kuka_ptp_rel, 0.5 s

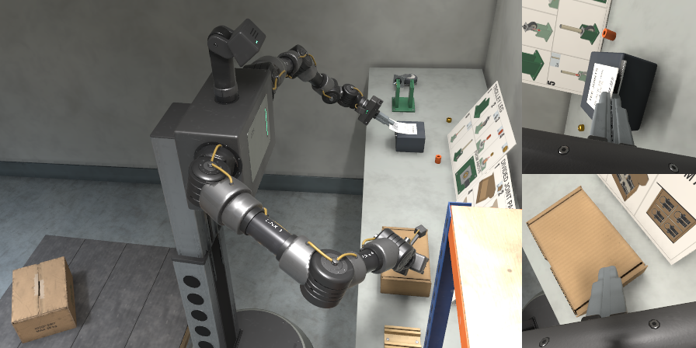R joints 75 32 -98 91 -35 -2 73, 587 -82 142, 22 60 -77, 94 -35 0, 0. L joints 12 75 -65 58 28 30 5, 472 712 97, 87 -17 -46, -47 -4 -88, 0. Torso joints 894. Base. Camera 530 -1275 1394, -24 75 -62, 97 24 -7

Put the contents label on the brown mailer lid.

R: PTP_REL {A1 -0.04, A2 -0.10, A3 0.02, A4 -0.31, A5 0.01, A6 0.05, A7 0.09}
R: GRIP(0.3)
L: PTP_REL {A1 -10.97, A2 18.62, A3 -3.03, A4 22.31, A5 15.84, A6 -10.88, A7 6.28}
L: GRIP(0.0)
